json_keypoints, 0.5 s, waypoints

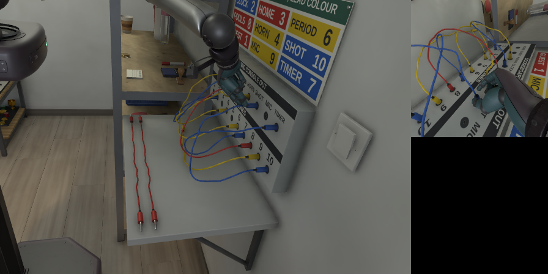R 687 -96 279, 64 -25 -73, -3 94 -35, 11, tips 16 28 124, 16 65 125, 6 44 74, -10 40 65, -21 39 59. Base. Camera 349 -807 607, 28 81 -51, 96 -25 13
{"arm": {"points": [610.4, -65.9, 366.4, 687.7, -110.2, 284.5, 686.7, -81.4, 273.8], "thumb": [15.5, 28.4, 124.3], "index": [15.6, 64.6, 125.0], "middle": [6.3, 43.7, 73.9], "ring": [-9.6, 40.2, 65.0], "little": [-21.0, 39.2, 58.7]}, "base": [0.0, 0.0, 0.000]}

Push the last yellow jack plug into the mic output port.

{"arm": {"points": [502.9, -64.1, 392.7, 575.6, -101.7, 303.3, 577.2, -67.9, 297.0], "thumb": [14.5, 25.9, 124.0], "index": [14.6, 66.6, 124.9], "middle": [6.3, 44.0, 73.5], "ring": [-9.6, 40.3, 66.3], "little": [-20.6, 39.0, 59.5]}, "base": [-0.7, 0.2, 0.000]}
